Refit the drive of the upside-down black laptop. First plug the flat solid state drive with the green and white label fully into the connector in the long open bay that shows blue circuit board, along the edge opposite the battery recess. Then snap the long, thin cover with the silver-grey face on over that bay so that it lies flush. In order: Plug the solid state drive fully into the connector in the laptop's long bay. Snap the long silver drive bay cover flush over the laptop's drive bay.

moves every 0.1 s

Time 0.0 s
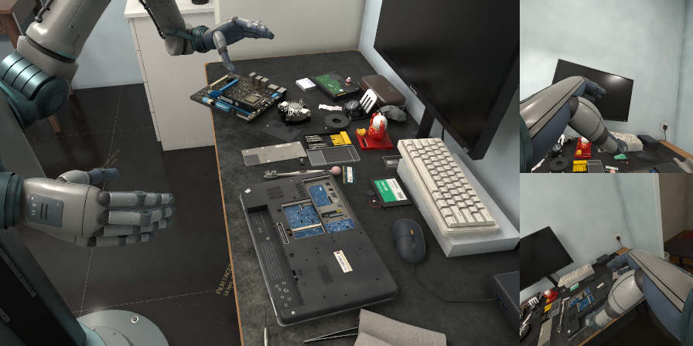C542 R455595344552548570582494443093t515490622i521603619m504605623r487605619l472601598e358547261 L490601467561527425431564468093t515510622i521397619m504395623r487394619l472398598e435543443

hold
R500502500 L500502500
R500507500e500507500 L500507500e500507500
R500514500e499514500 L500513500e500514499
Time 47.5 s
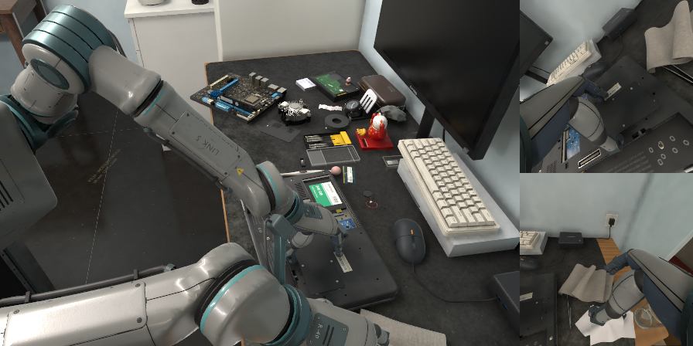C542 R524626308519591538590500457076t515502622i524593622m507593623r491531578l481532570e407586284 L524661366500600500403500476078t514499621i524406622m506406623r492468578l482468570e435558373

hold
Lt501489500i500512501m500512500
L500505500t501488500
Li500512500
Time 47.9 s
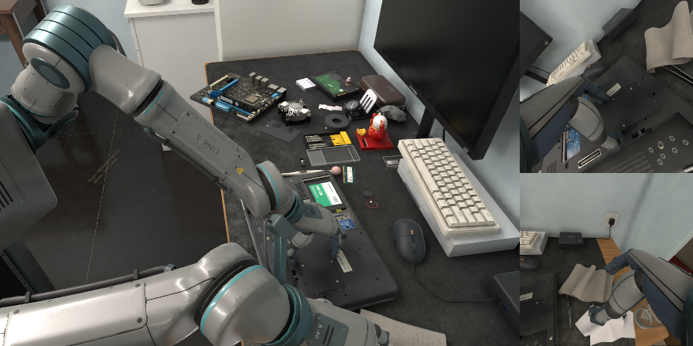C542 R524626308519591538590500457076t515502622i524593622m507593623r491531578l481532570e407586284 L524661366500600500403500476064t515494622i524417623m506414623r492468578l482468570e435558373

Lt500490500i500511500m500512500
L500505501t500503500i500498500m500512500
L500504501t500501500i500501500m500500499
Lt500496500i500502500m500500499r500501498l500500499
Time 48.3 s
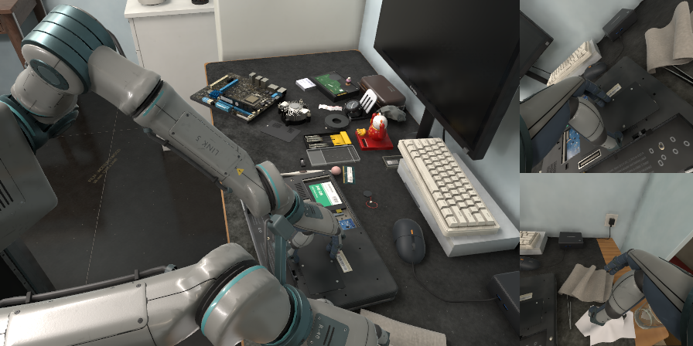C542 R524626308519591538590500457076t515502622i524593622m507593623r491531578l481532570e407586284 L524661366501600500403501476060t515495622i524420623m506421623r492468578l482468570e435558373

Lt500492500i500505500m500500499r500501496l501501497
L500505500t501492500i500505500m500502500l501501496
Lt500492500i500506500m500504500r500501496l501501496
L501505501t500492499m500505500r500501496l501501496
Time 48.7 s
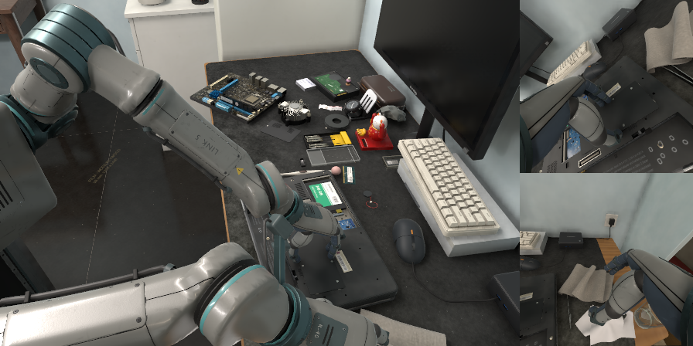C542 R524626308519591538590499457076t515502622i524593622m507593623r491531578l481532570e407586284 L524661366500600500403500476054t515491623i524423623m506420623r492470574l483469566e435558373

Lt501490499i499507500m500505500r500501496l501500496
Lt501490498i499507499m500506499r500501496l501500496
Lr500501496l501500496
Lr500501496l501500497
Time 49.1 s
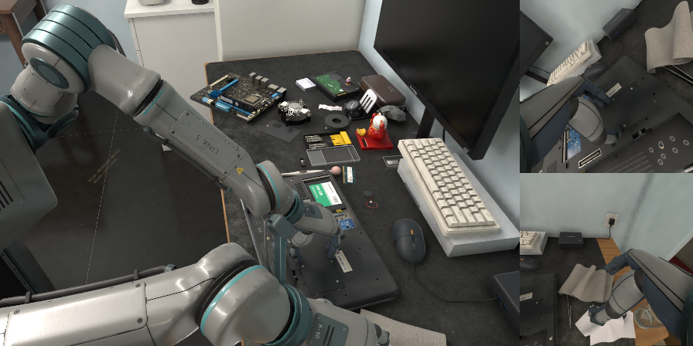C542 R524626308519591538590500457076t515502622i524593622m507593623r491531578l481532570e407586284 L524661366500600500403501475051t515488622i524423623m506421623r492471569l483469560e435558373

L500503500r500501496l501500497
L500500500r500501496
L501496501
L501492503
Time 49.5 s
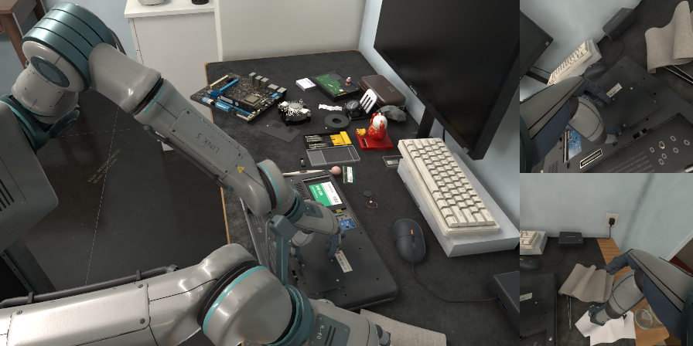C542 R525626308518591538590500457076t515502622i524593622m507593623r491531578l481532570e407586284 L524661367500600501403500476051t515487622i524423623m506421623r492472566l484469558e434557373

L503488509r500499498l500499499
L506487517
L509489526
L511496534r499500498
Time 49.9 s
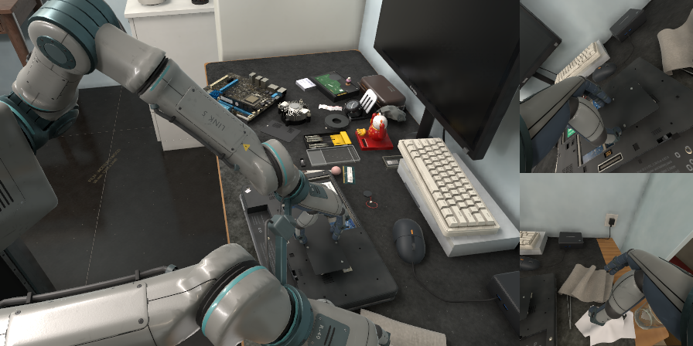C542 R524626308519591538590500457076t515502622i524593622m507593623r491531578l481532570e407586284 L527655375500600501403501476051t515487622i524423623m506421623r492471565l483469556e435554379

L513501538
L514503540499500499500
L514504541
L513504541
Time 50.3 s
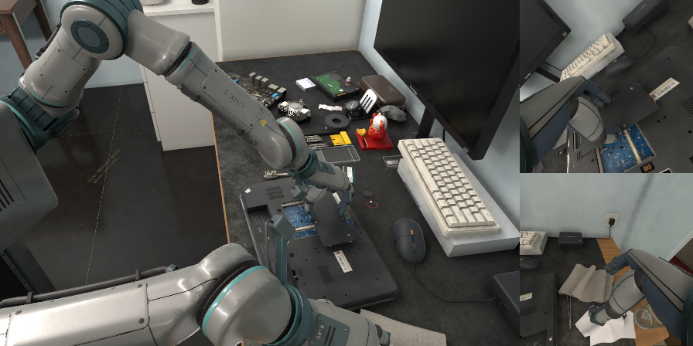C542 R524626308519591538590500457076t515502622i524593622m507593623r491531578l481532570e407586284 L533657391501600500403501476051t515487622i524423623m506421623r492472564l483469556e441554390

L512503537
L509502527
L506501517
hold
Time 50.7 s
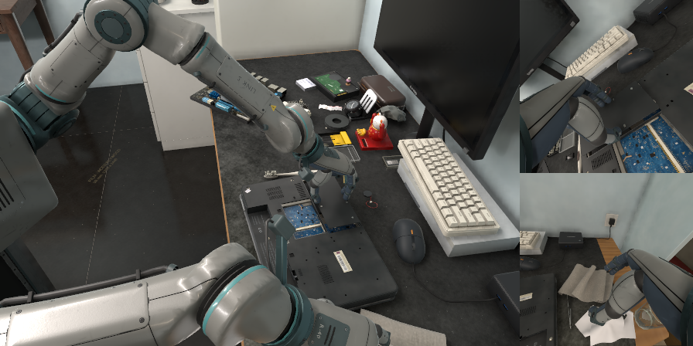C542 R525626308519591538590500457076t515502622i524593622m507593623r491531578l481532570e407586284 L537658404501600500403501476051t515487622i524423623m506421623r492472564l483469556e445555400

L500500501
hold
hold
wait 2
L500501499
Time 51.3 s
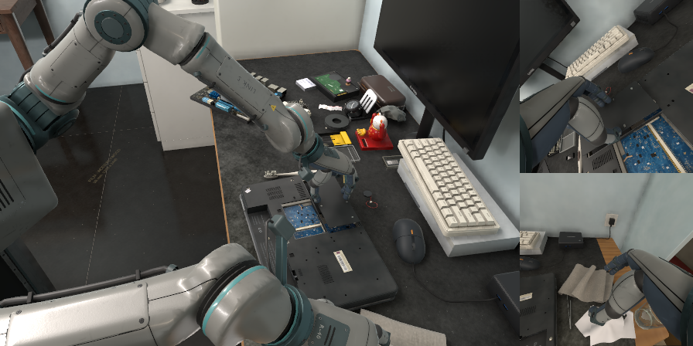C542 R524626308519591538590500457076t515502622i524593622m507593623r491531578l481532570e407586284 L537658404501600500403501475051t515487622i524423623m506421623r492472564l483469556e445555400

hold
hold
hold
L500503501500499500500
L499506502
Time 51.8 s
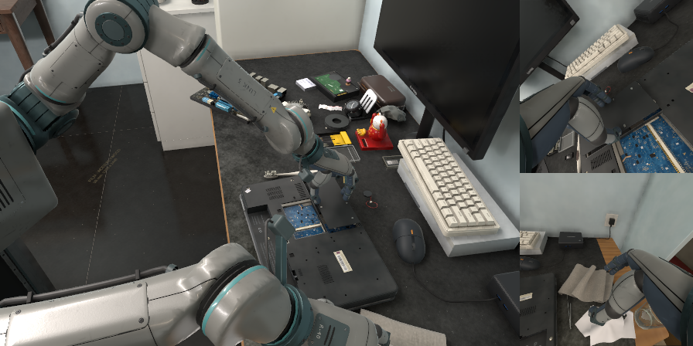C542 R524626308519591538590500457076t515502622i524593622m507593623r491531578l481532570e407586284 L537659404501600500403501475051t515487622i524423623m506421623r492472564l483469556e446556399

L500507501500499501500
L500506500
L500504500
hold
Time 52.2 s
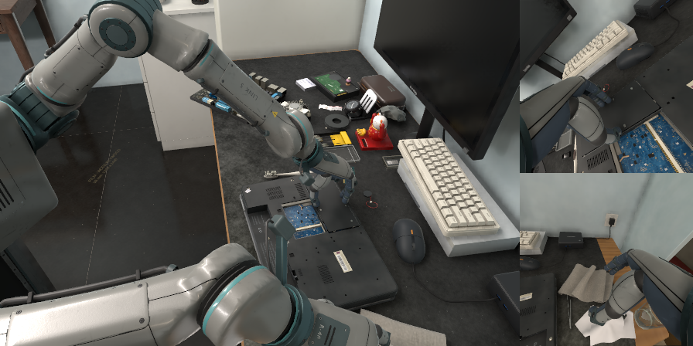C542 R524626308519591538590500457076t515502622i524593622m507593623r491531578l481532570e407586284 L537661404500600500403500474051t515487622i524423623m506421623r492472564l483469556e447557398

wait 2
Lt500494499i500505500m500504500r500499500l500500502
Lt500501499i500497500m500497500r500499505
Lt500508500i500488500m500489500r500499506l500501509
Lt500511500i500485499m500487500r499498511l500499512
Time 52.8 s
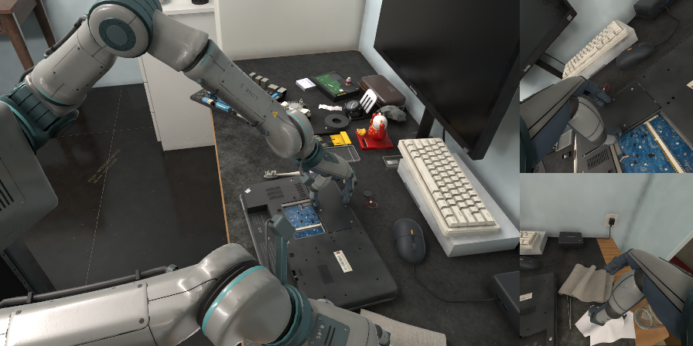C542 R524626308519591538590500457076t515502622i524593622m507593623r491531578l481532570e407586284 L537661404500600500403500474057t515489622i524419623m506417623r492471569l483469560e447557398

Lm500490500
Lr500499506
Lt500501500
Ll500500502
Ll500500502
hold
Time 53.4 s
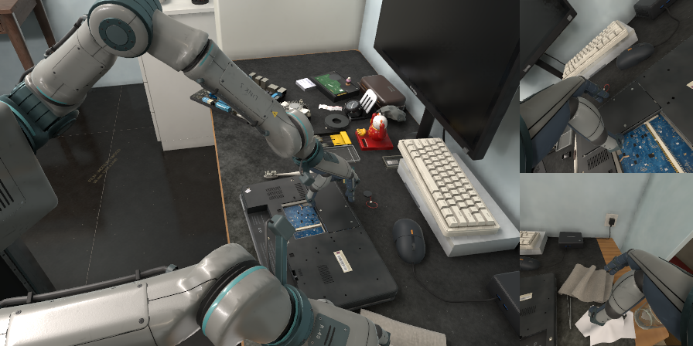C542 R524626308519591538590500457076t515502622i524593622m507593623r491531578l481532570e407586284 L537661404500600500403500474076t515498622i524408622m506407623r492469579l482468570e447557398

hold
L502494502497501496500
L505489504494501492500
L507490507491501489500
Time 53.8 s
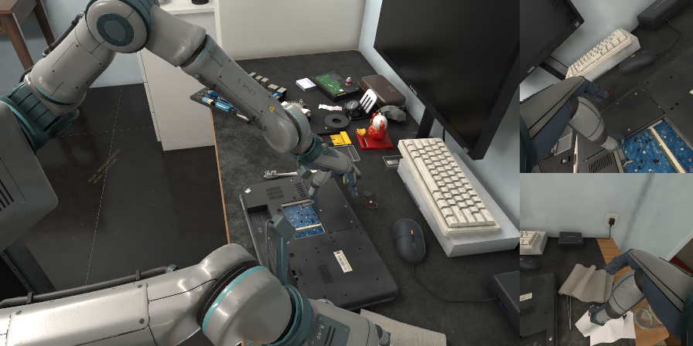C542 R524626308519591538590500457076t515502622i524593622m507593623r491531578l481532570e407586284 L539658405508599494403507475076t515498622i524408622m506407623r492469579l482468570e446556399

L509493508490502487500
L510495509490502486500e503503505
L511496509489502486500e505505504
L509498508491501488500e506506505
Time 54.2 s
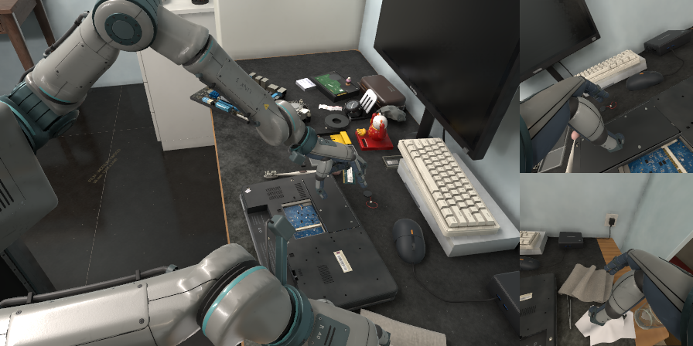C542 R524626308519591538590500457076t515502622i524593622m507593623r491531578l481532570e407586284 L544655408527594478406522476076t515498622i524408622m506407623r492469579l482468570e447557402

L507500506492501491500e506507505
L504505503496501495500e506508502
L502509501499500498500
L501512500
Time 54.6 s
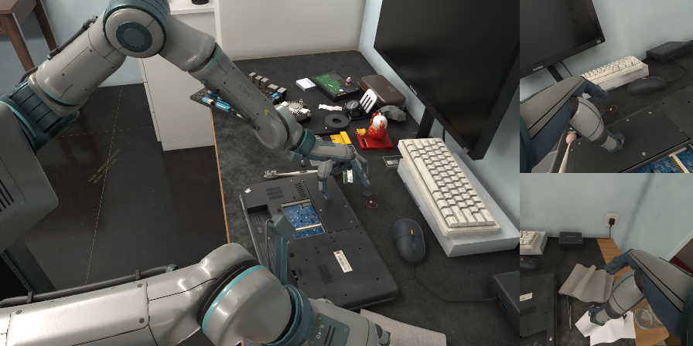C542 R524626308519591538590500457076t515502622i524593622m507593623r491531578l481532570e407586284 L546658409533590473407527475076t515498622i524408622m506407623r492469579l482468570e449560403

L500514500
L500518500
L501522500
L502523499t497502500
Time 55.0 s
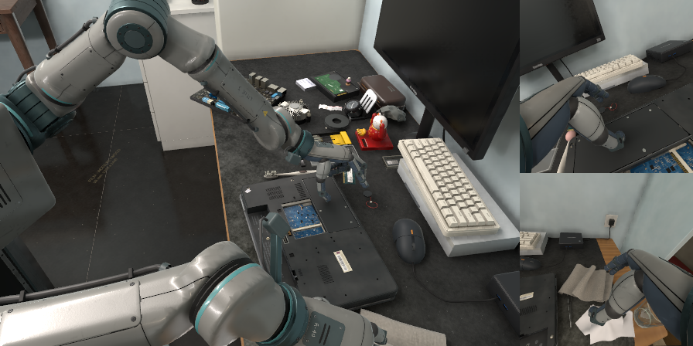C542 R523625308519590538590499457076t515502622i524593622m507593623r491531578l481532570e407586284 L545659409533590472407526475073t518496621i524408622m506407623r492469579l482468570e451561404

hold
Lt495503501
Lt495504502
Lt494505502
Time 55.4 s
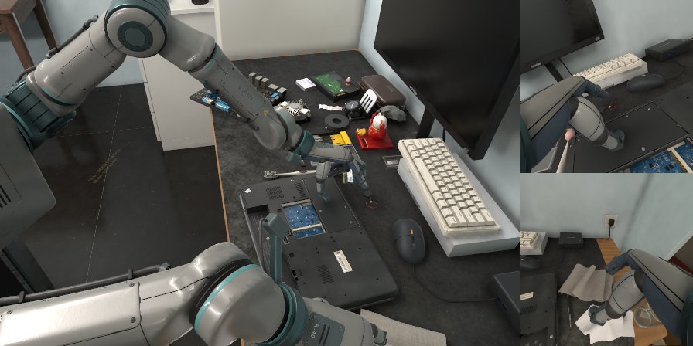C542 R523625308519590538590499457076t515502622i524593622m507593623r491531578l481532570e407586284 L545659409532591472406525475073t517495621i524408622m506407623r492469579l482468570e451561405

hold
L503519499t493512501i500494499m500494500
L503508499t493515500i500493498m500493500
L502496499t493516500m500494500
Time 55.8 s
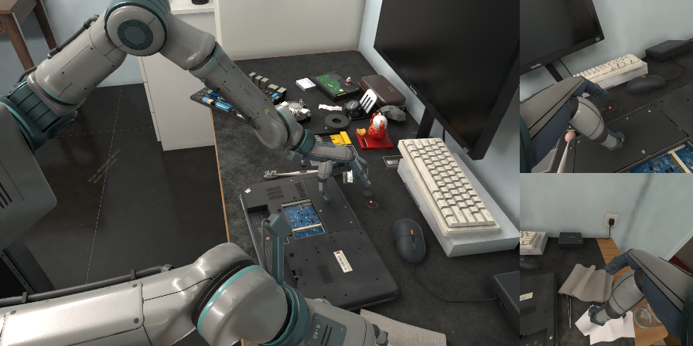C542 R524625308519591538590499457076t515502622i524593622m507593623r491531578l481532570e407586284 L545658409532591472406525475079t516496623i524403621m506403623r492469579l482468570e450561406

L500479500t494518498
L495464503t496513497
L484457511t502499499
L474464519t504493501
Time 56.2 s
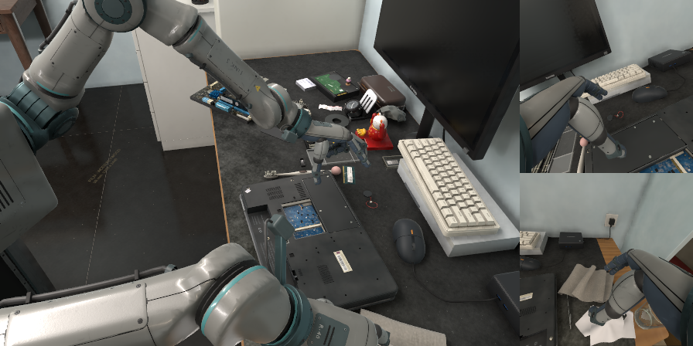C542 R524626308519591538590500457076t515502622i524593622m507593623r491531578l481532570e407586284 L541644412534590473407527475093t511511621i524401621m506400623r492469579l482468570e442552409

L475475519t504492501
L480485515e479484515
L489493508e489492508
Le497498503
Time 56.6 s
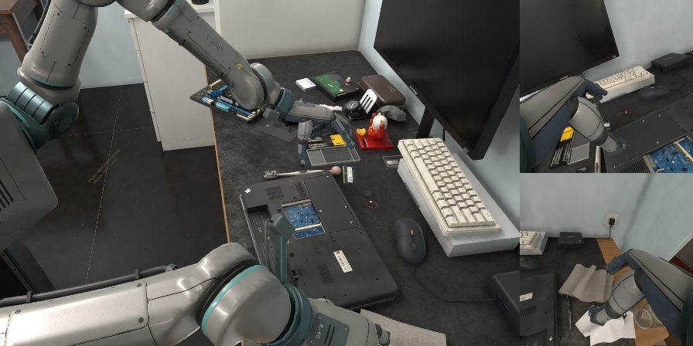C542 R524626308519591538590500457076t515502622i524593622m507593623r491531578l481532570e407586284 L534638418534590473407527475090t514505622i524401621m506400623r492469579l482468570e433544415

Lt501500500
hold
hold
hold
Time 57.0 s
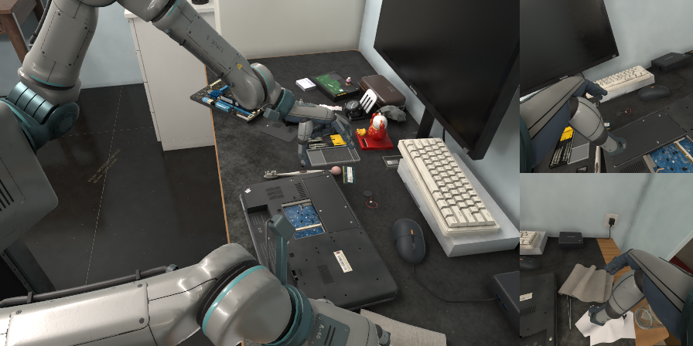C542 R524626308519591538590500457076t515502622i524593622m507593623r491531578l481532570e407586284 L534638418533590473407527475090t515505622i524401621m506400623r492469579l482468570e433544415

hold
hold
L500500500
hold
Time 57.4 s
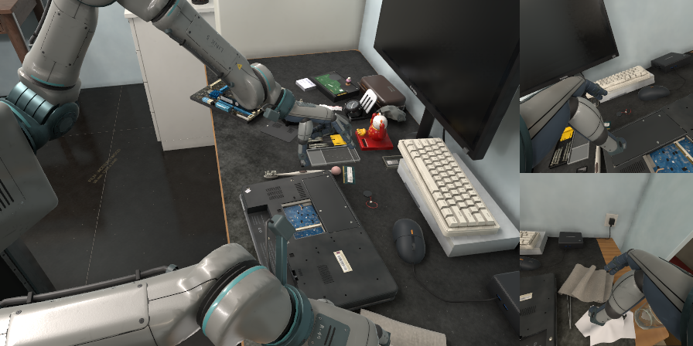C542 R524626308519591538590500457076t515502622i524593622m507593623r491531578l481532570e407586284 L534638418533590473407527475090t515505622i524401621m506400623r492469579l482468570e433544415

hold
hold
hold
hold
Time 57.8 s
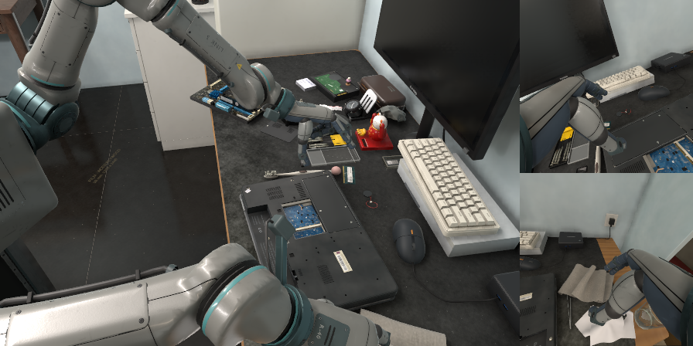C542 R524626308519591538590500457076t515502622i524593622m507593623r491531578l481532570e407586284 L534638418533590473407527475090t515505622i524401621m506400623r492469579l482468570e433544415

done
